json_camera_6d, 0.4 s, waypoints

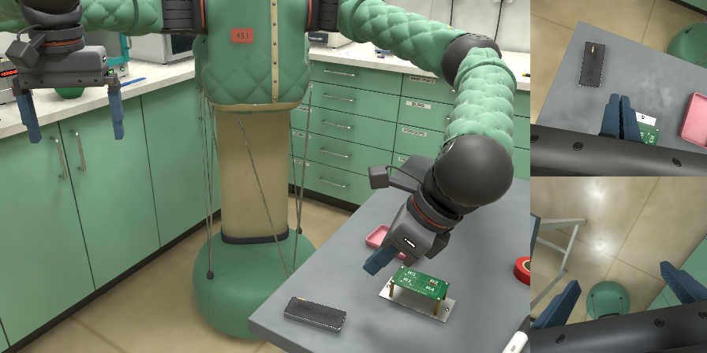R -279 -66 686, 1 89 46, -100 5 -9, 110. L 163 131 688, -43 66 61, 48 -41 78, 2. Camera 518, -1 -89 -45
{"right": {"position": [-0.279, -0.066, 0.686], "rotation": [0.099, 0.453, -0.886, -0.995, 0.050, -0.086], "gripper": 0.110}, "left": {"position": [0.163, 0.131, 0.688], "rotation": [-0.767, -0.626, 0.139, 0.477, -0.411, 0.777], "gripper": 0.002}}

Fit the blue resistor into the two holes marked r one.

{"right": {"position": [-0.280, -0.066, 0.686], "rotation": [0.099, 0.452, -0.887, -0.995, 0.050, -0.086], "gripper": 0.110}, "left": {"position": [0.219, 0.123, 0.708], "rotation": [-0.731, -0.655, 0.191, 0.555, -0.407, 0.726], "gripper": 0.003}}
